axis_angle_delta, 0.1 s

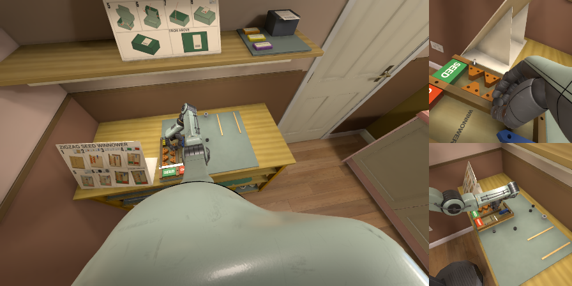R 643 44 84, -32 6 -94, 16 99 1, 13, tips 20 40 148, 31 73 150, 8 72 150, -13 51 67. Base. Head -20 57. Camera 96 -23 876, 52 -19 -84, -34 -94 0

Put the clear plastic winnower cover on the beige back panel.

position: -0.2 -1.1 0.0; rotation: -0.82 0.54 -0.17 0.2; gripper: 0.0; thumb: 0.3 2.6 -1.0; index: -0.3 -1.6 -0.5; middle: 0.0 -1.3 -0.5; ring: 0.0 -0.1 0.1
base: 0.0 0.0 0.0
